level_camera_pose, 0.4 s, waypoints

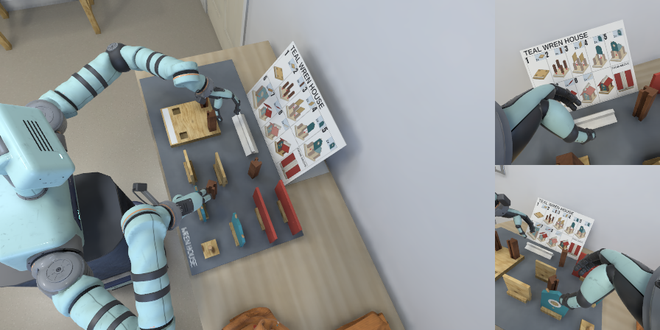R -84 767 221, -11 89 43, 97 0 26, 48, tips 13 9 104, 18 70 105, 4 70 105. L 12 866 533, 23 87 -43, -86 -3 -51, 48, tips 12 -9 105, 18 -70 105, 3 -70 105. Base. Camera 1044, 8 92 38, 100 -9 0
R479692305489589543597500526048t500500500i500500500m500500500 L503717383523587457414497449048t500500500i500500500m500500500 B500500500

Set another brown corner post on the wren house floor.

Rm500500499 L526722349518596479423500436048
